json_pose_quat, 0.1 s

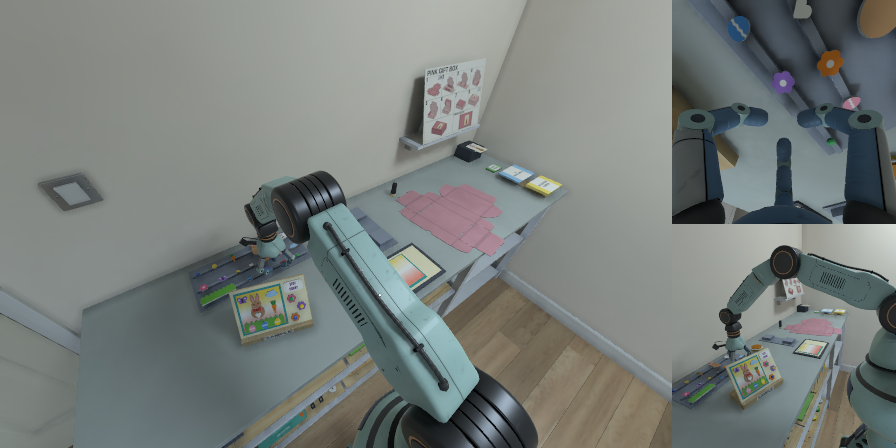R 616 31 48, -2 -1 -100, 37 -93 0, 35, tips 0 -28 133, 21 12 132, -22 12 132. Base. Camera 38 164 769, 60 -41 -68, -56 -83 0
{"arm": {"position": [0.616, 0.031, 0.048], "rotation": [0.003, 0.982, 0.187, -0.009], "gripper": 0.035, "thumb": [0.000, -0.028, 0.133], "index": [0.021, 0.012, 0.132], "middle": [-0.022, 0.012, 0.132]}, "base": [0.000, 0.000, 0.000]}

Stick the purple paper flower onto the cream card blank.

{"arm": {"position": [0.637, 0.056, 0.046], "rotation": [0.002, 0.968, 0.249, -0.004], "gripper": 0.033, "thumb": [0.000, -0.029, 0.134], "index": [0.018, 0.010, 0.131], "middle": [-0.019, 0.011, 0.131]}}
